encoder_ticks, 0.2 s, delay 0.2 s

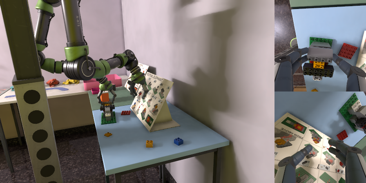R joints -28 -7 104 -33 -89 -85, 434 -81 173, 10 20 -97, -43 89 13, 42, tips 0 -30 146, 12 29 147, -12 29 147. L joints -11 -29 107 8 -40 166, 318 165 94, -2 2 -100, 94 -35 -2, 57, tips 0 37 145, 12 -38 147, -12 -38 147. Torso joints 830. Base. Camera -111 -1032 492, 47 84 -26, 86 -50 -6
1731,1971,3230,1676,1035,1075,42,0,-30,146,12,29,147,-12,29,147,1919,1718,3267,2143,1594,3934,57,0,37,145,12,-38,147,-12,-38,147,830,0,0,2048

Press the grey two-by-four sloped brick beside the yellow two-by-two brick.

1731,1971,3230,1676,1035,1075,42,0,-29,146,12,30,147,-12,29,147,1917,1722,3247,2144,1611,3934,42,0,10,138,12,-16,143,-12,-16,143,830,0,0,2048
